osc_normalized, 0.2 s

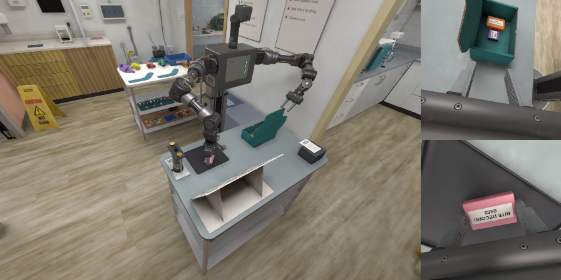R 503 -468 840, 0 0 -100, 67 -74 0, 74. L 502 182 1013, 1 -74 -67, -100 -2 0, 48. Base. Camera 1120 -905 1659, -61 43 -66, 54 84 4

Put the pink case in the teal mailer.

[-0.001, -0.002, 0.129, 0.000, 0.000, 0.000, -0.24, 0.000, 0.000, 0.000, 0.000, 0.000, 0.000, 0.13, 0.000, 0.000, 0.000]
